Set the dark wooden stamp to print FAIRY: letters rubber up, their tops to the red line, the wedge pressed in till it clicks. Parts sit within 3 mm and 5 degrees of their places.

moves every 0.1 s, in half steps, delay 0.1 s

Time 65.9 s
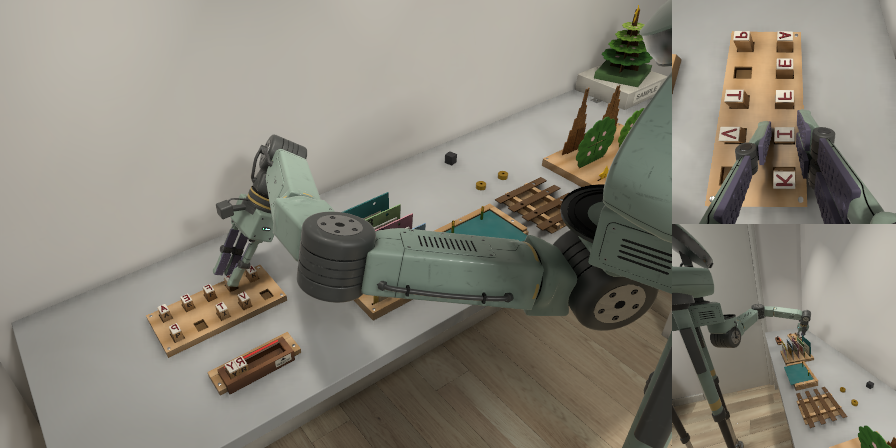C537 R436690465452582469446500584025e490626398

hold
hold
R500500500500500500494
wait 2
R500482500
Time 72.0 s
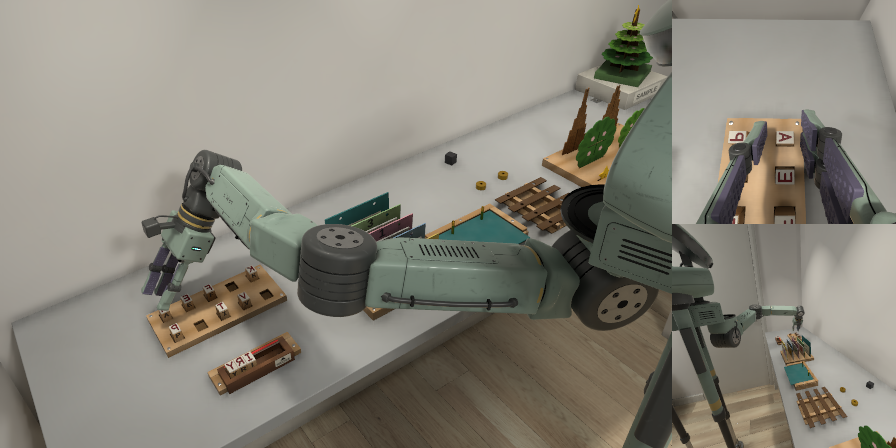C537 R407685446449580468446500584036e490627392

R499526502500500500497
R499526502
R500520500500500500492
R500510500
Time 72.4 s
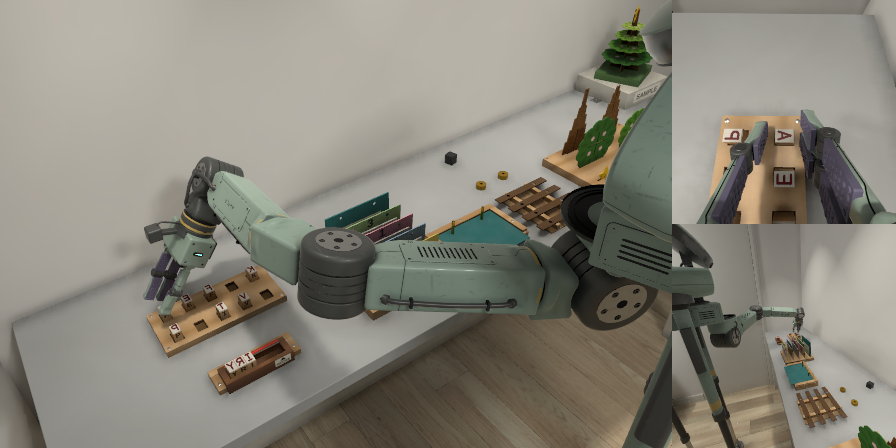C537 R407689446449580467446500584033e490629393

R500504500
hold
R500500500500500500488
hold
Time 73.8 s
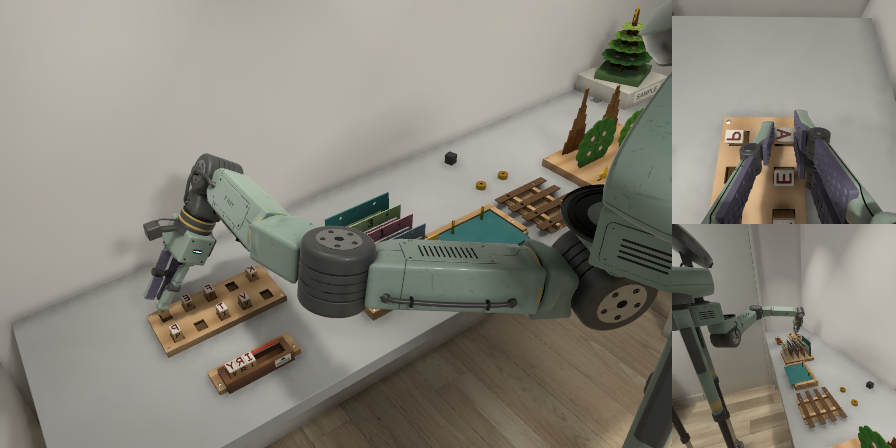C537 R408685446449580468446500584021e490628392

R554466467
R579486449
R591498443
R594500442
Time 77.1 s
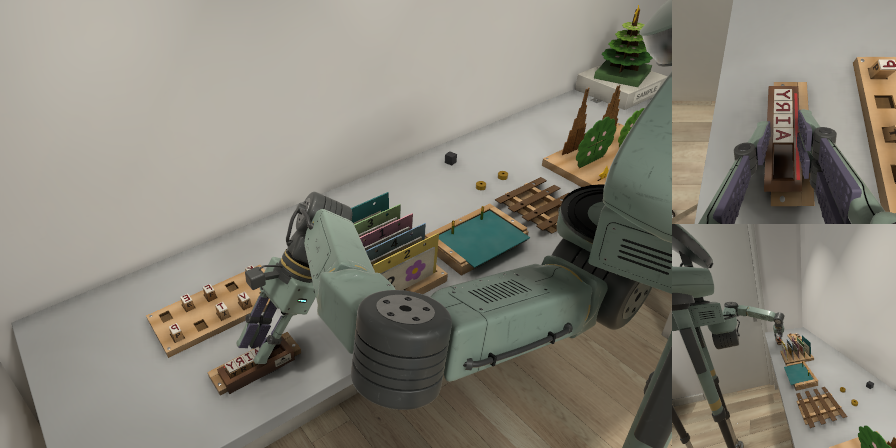C537 R454690417450580468446500584029e507619352

R485464522
R469474547
R452486571
R443496587502500501500
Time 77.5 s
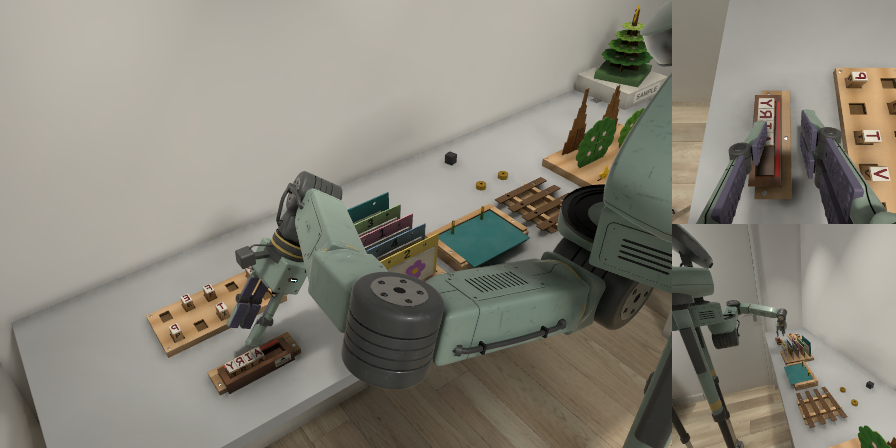C537 R449683424450580468446500584036e505616356

R440500592
R439502594500500500500
R439502594500500500500
R440502590502500501500
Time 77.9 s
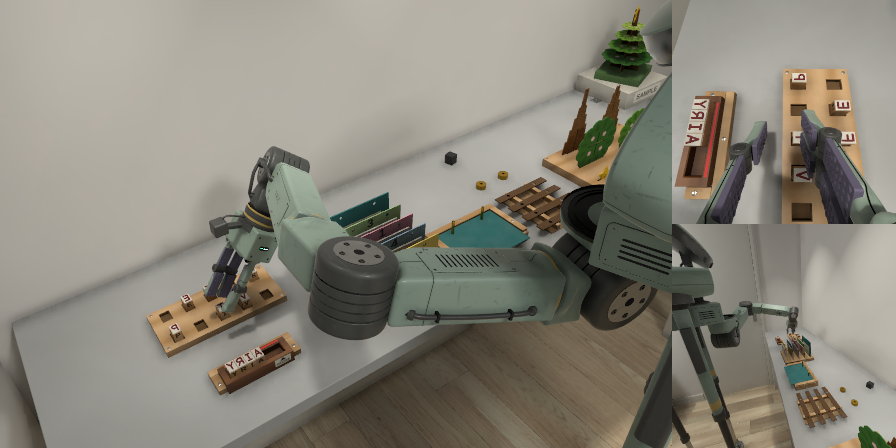C537 R436683444451581468446500584036e495620376

R452508573502500501500
R464512554
R481510528
hold
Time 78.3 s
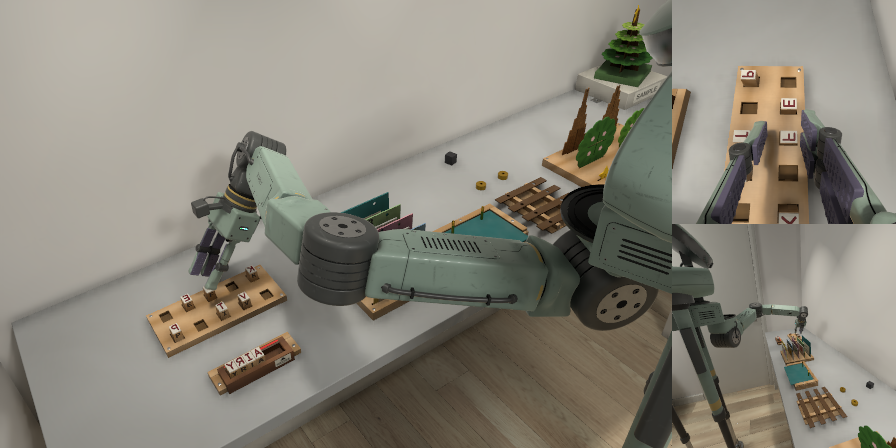C537 R427685458451581468445500584036e491624394

hold
R500500500
R499502502
R499514502
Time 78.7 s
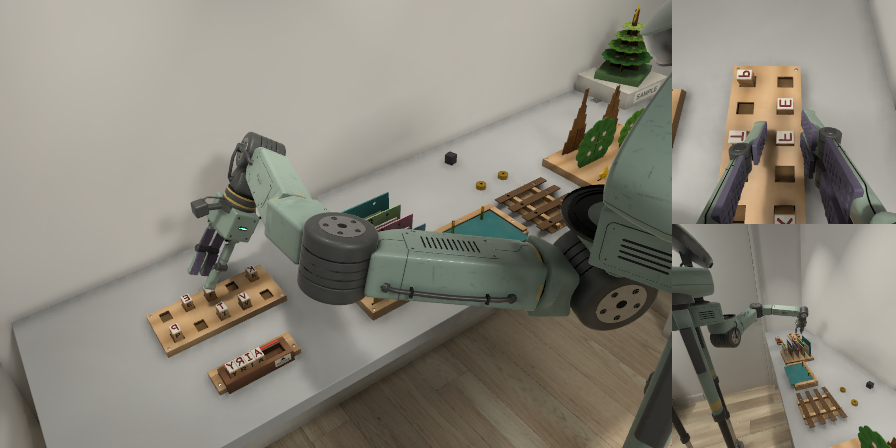C537 R426685458451581468446500584036e490624394

R499526502500500500497
R499526502
R499518502501500498492
R500510500
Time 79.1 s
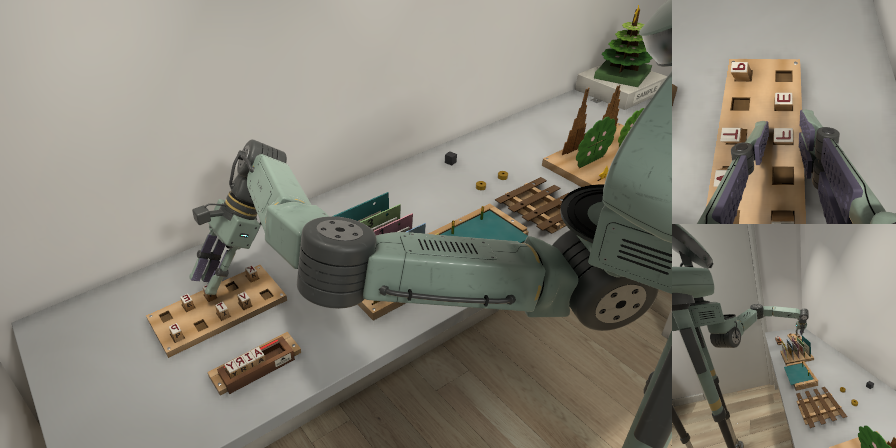C537 R426689459451581469446500584032e490626395

R500506500500500500500
hold
hold
R500500500500500500488
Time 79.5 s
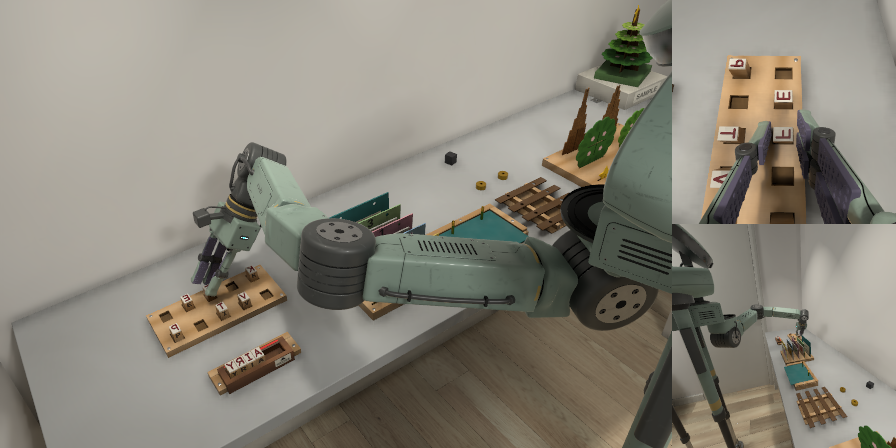C537 R426690459451581469446500584028e490627395

hold
hold
hold
hold
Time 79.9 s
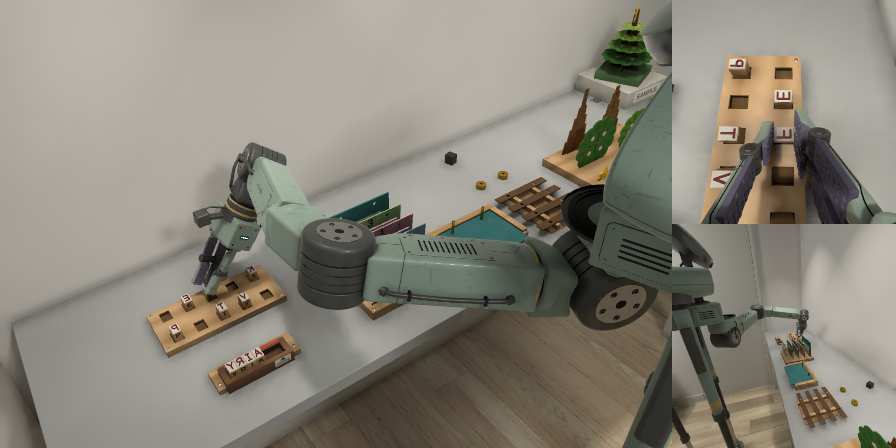C537 R426690459451581469446500584021e490627395

R501500498500500500494
hold
R500500500
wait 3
R500482500
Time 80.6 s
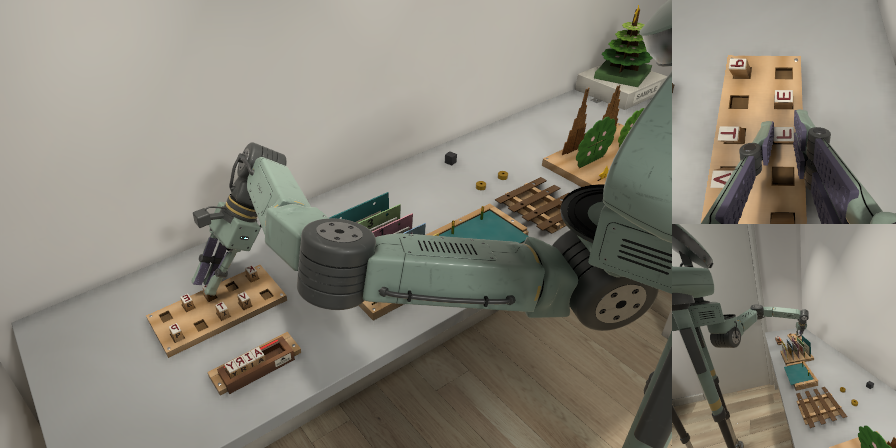C537 R426690459451581469446500584021e490627395

R501464498
R507448492
R517448480
R535464456
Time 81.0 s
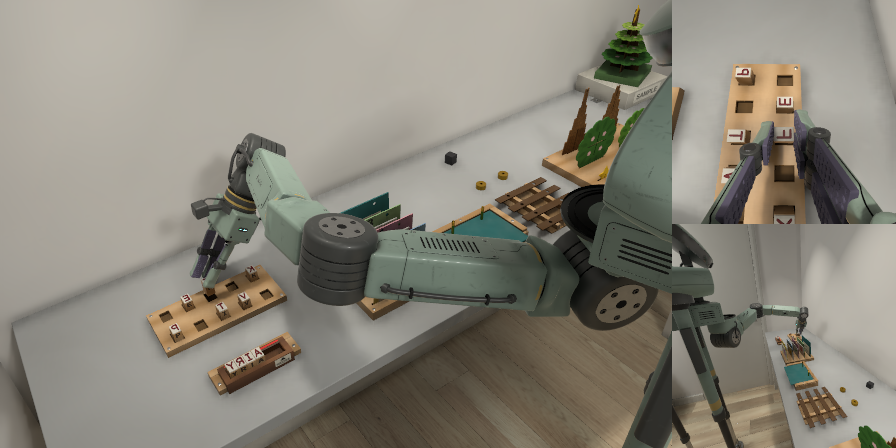C537 R427684458451581469446500584021e491624394

R553486433
R560498422
R563500419
R564500422
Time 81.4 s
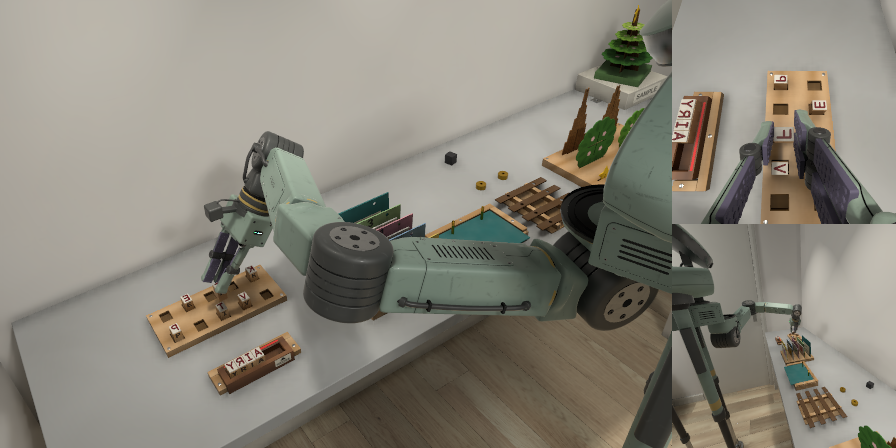C537 R437679446450581469446499584021e495618379

R564502422e535494417
R562502423
R557504426
R548510440
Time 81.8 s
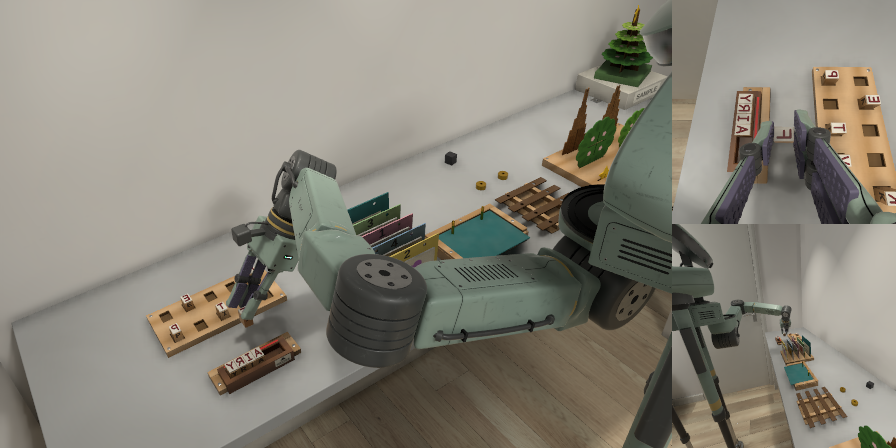C537 R450679429450581469446499584021e502616361

R534514460
R517512480
hold
R500500500500500500500
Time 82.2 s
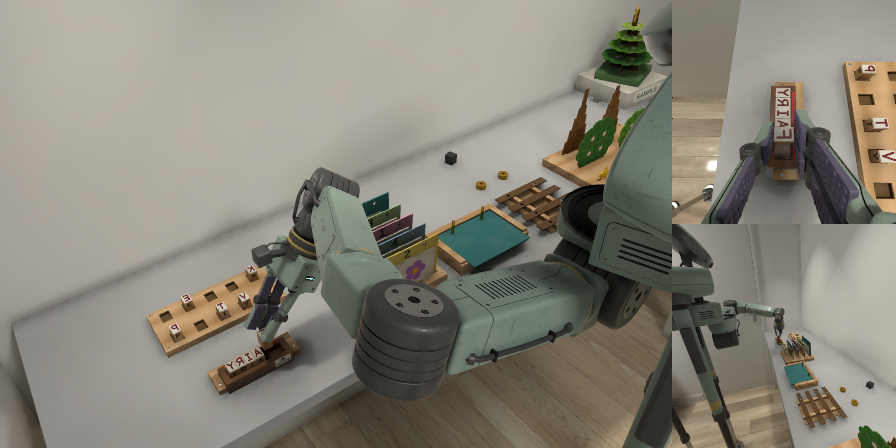C537 R458681420451581469446500584021e508616352

R500500500
R500502500
R500516500
R499528502
R499530502
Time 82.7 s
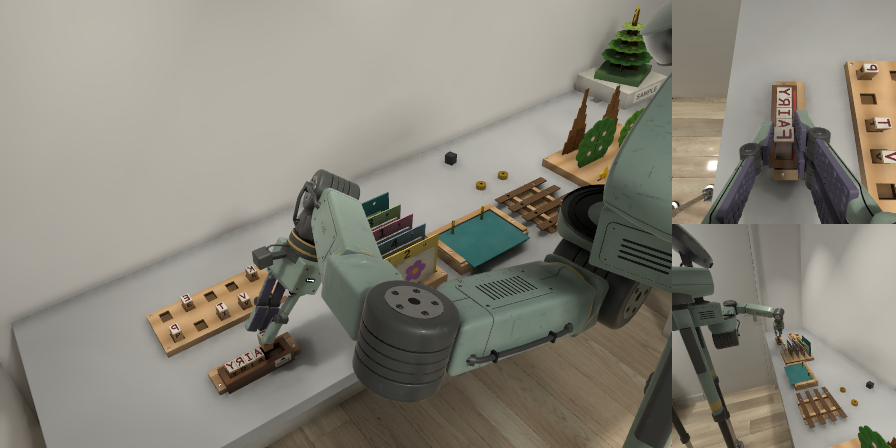C537 R458682420451581469446500584021e508616352

R500526500
R499520497
R497516497
R496512499
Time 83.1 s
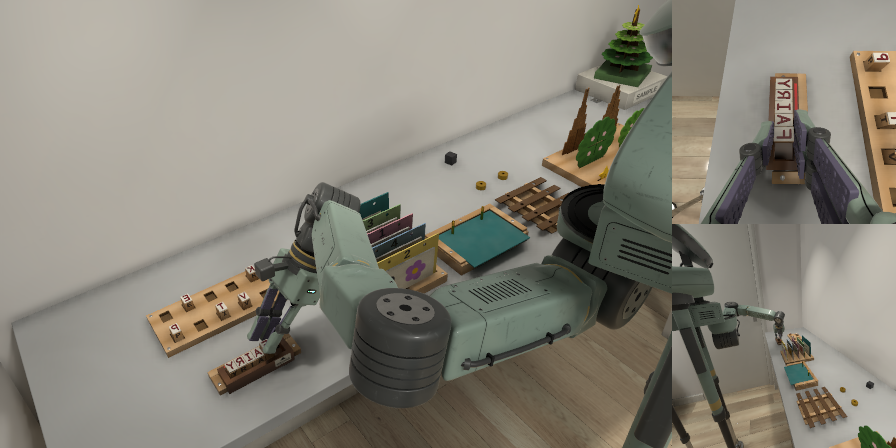C537 R458688420451581469446500584021e506619353

R498506499
hold
hold
R500500500500500500510
R500500500500500500508
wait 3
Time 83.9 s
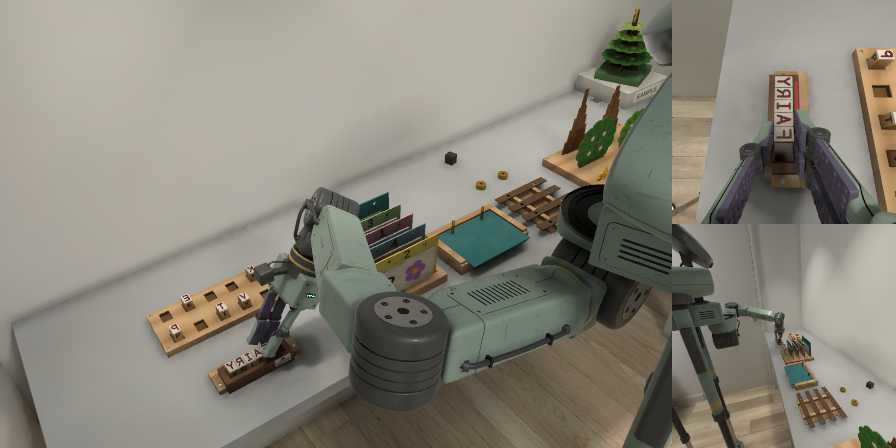C537 R457690420451581469446499584021e506620352

hold
hold
hold
hold
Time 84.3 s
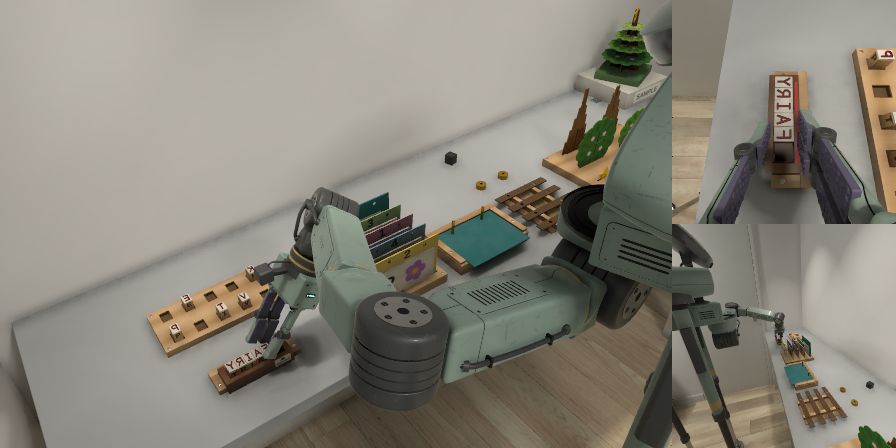C537 R457690419451581469446499584029e506620352

hold
R500484500500500500507
R499468502500502500500
R500462519499508502500
R500464540499516502500
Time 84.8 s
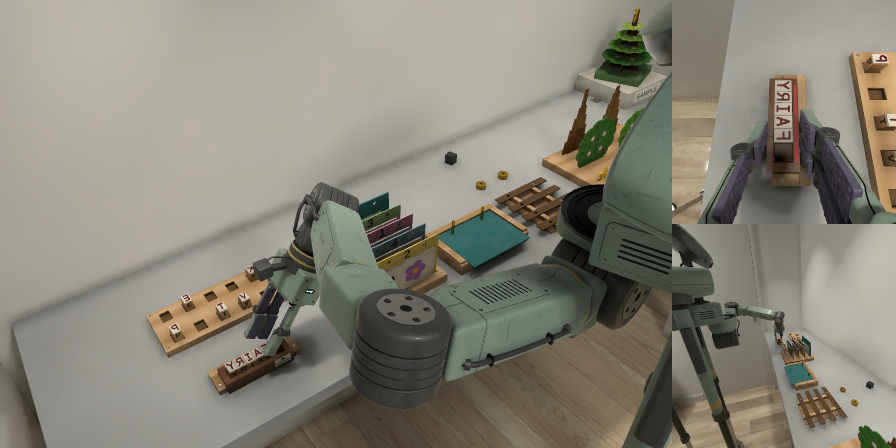C537 R457686420450581469446499584036e507618352

R500468567499526504500
R500474588499534504500
R501478597501538504500
R499478596501538504500
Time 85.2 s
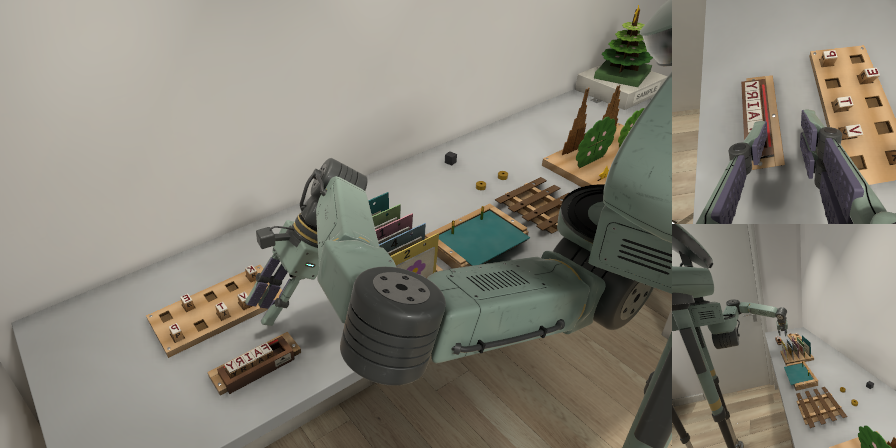C537 R457680433444580478462499593036e504615358

R499476596501538504500
R502476595500538506500
R503478595500540506500
R505482590501538504500
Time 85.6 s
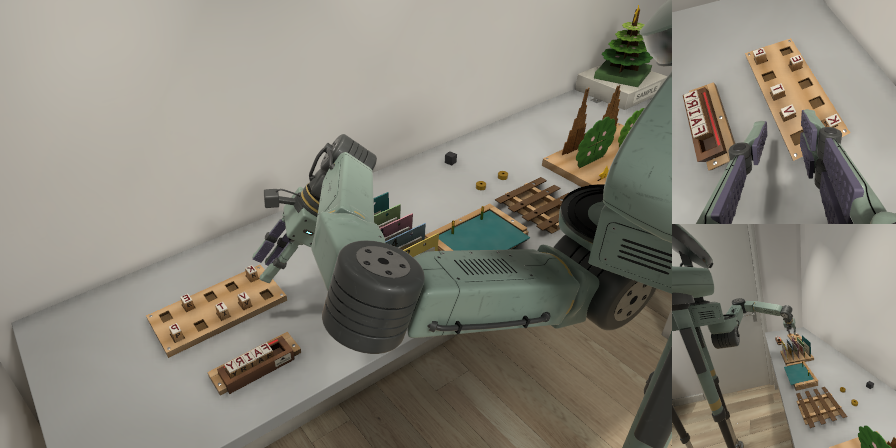C537 R457675454437578495490499599036e500614368

R510484589501538504500
R515484586501540504500
R520486582501540504500
R526488577501538504500
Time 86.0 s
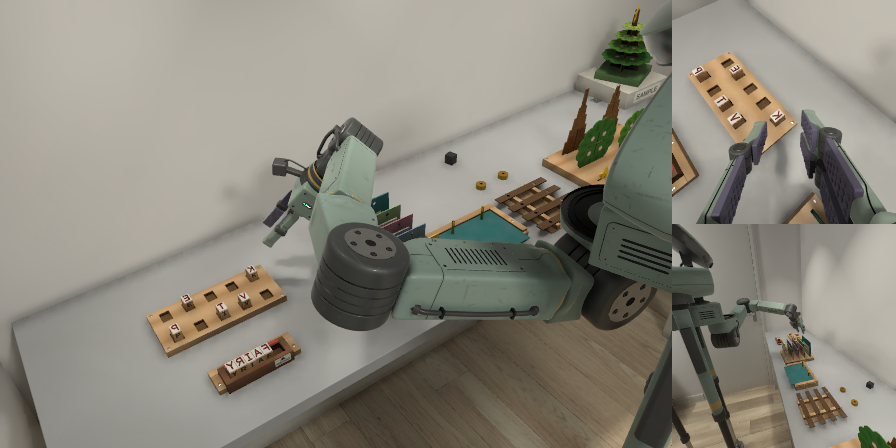C537 R459671473436576513518499598036e497614375

R529492568501538504500
R529496562501538503500
R531498554500538500500
R534498553501540498500
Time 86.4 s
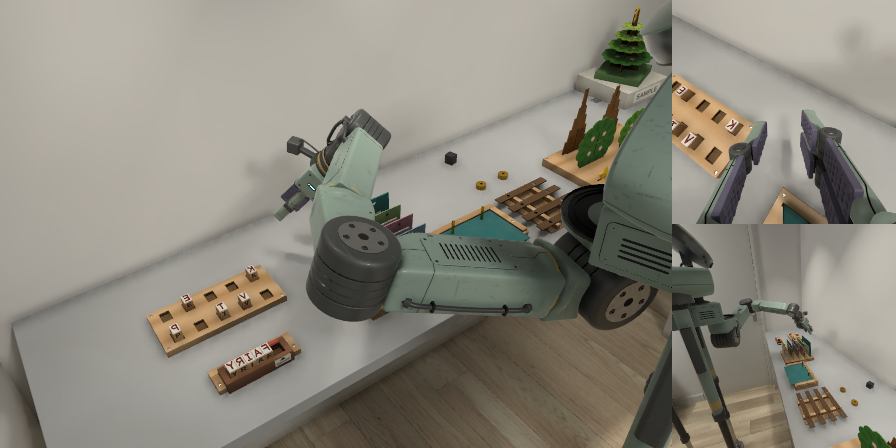C537 R465669488440574530545500589036e495616380

R535500549501538498500e497508503
R539502548500538500500
R542504545500538500500
R547504544501540498500
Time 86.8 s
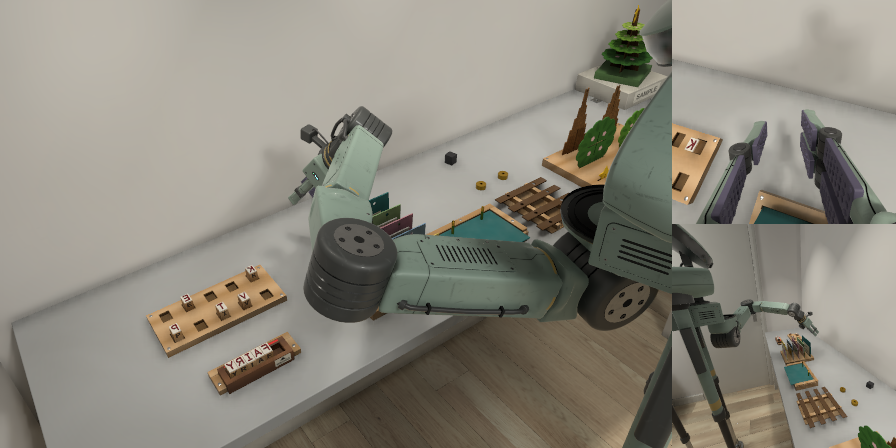C537 R473669499451575546569500573036e494618381

R548506540501540498500
R549506538500538500500
R553508540500538500500
R554508540498538499500
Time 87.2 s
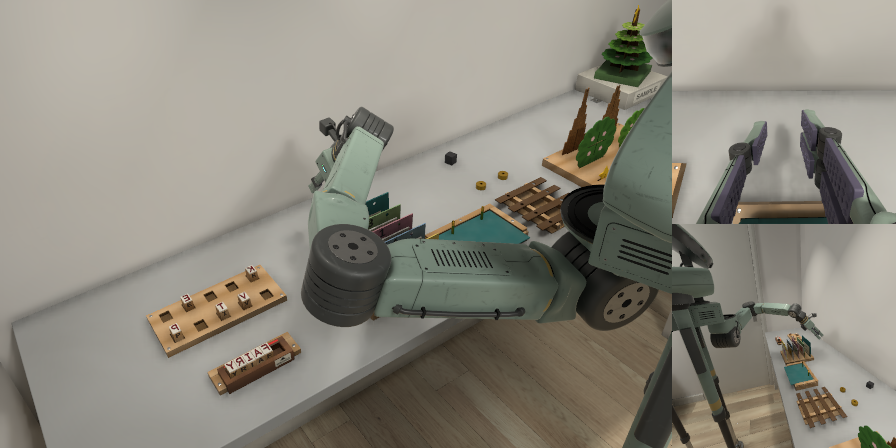C537 R483670508467575557587500550036e493621383

R553508540498538499500
R553508540501538498500
R554510542501540498500
R556510543500540500500
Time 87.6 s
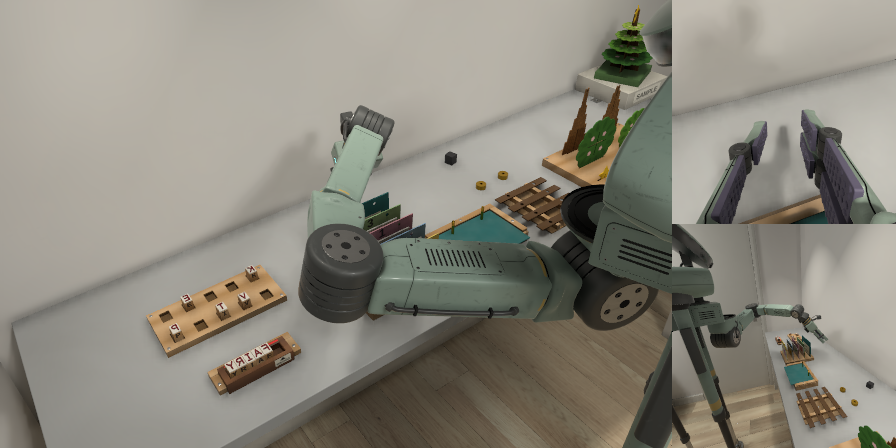C537 R495672517484575564597500524036e491625388

R561510546498538499500
R567510555496538501500
R573512561493536502500
R583516568493536502500
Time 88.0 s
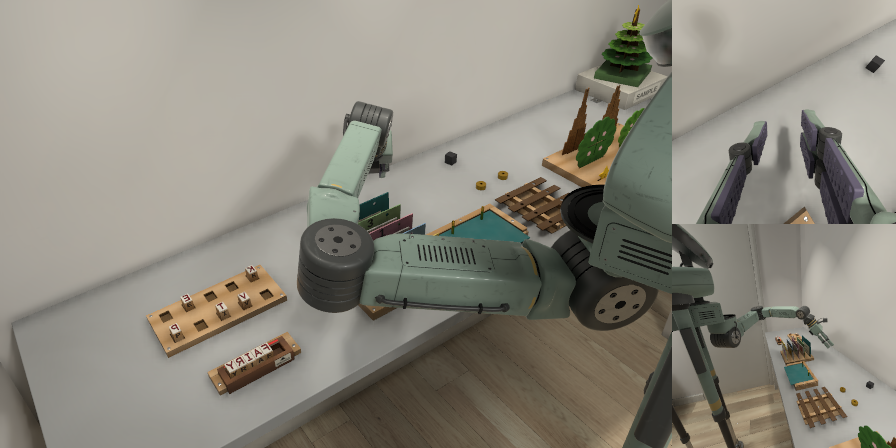C537 R508674527503577564600500495036e489630399

R583516570492534504500
R585514575492536504503
R583514575492534504503
R582516574492532504500
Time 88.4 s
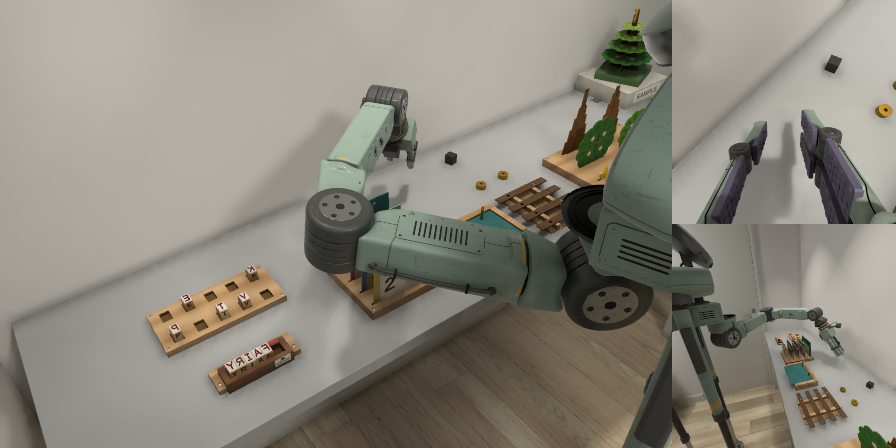C537 R525677542518581557595501469037e491632420

R583516575493534502500
R580514571493532502500
R578514571492532504500
R577518568492532504500
